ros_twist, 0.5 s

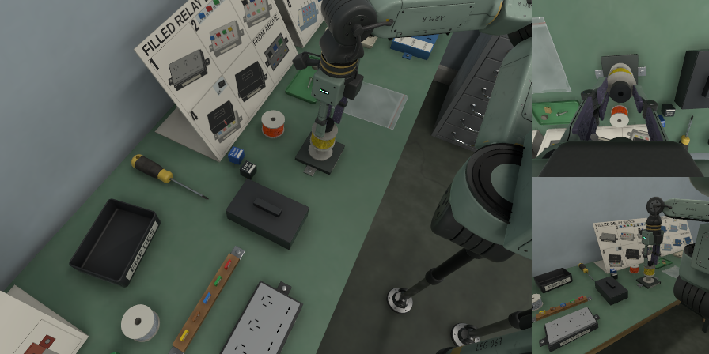R 531 -120 118, 0 0 -100, 8 100 0, 41. Base. Camera 403 374 694, 26 -46 -85, -88 -48 -1

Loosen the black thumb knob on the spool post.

twist: {linear: {x: 0.000, y: -0.001, z: 0.000}, angular: {x: -0.01, y: -0.01, z: -2.09}}
gripper: {position: 0.041}
cmd_vel: {linear: {x: 0.000, y: 0.000}, angular: {z: 0.000}}
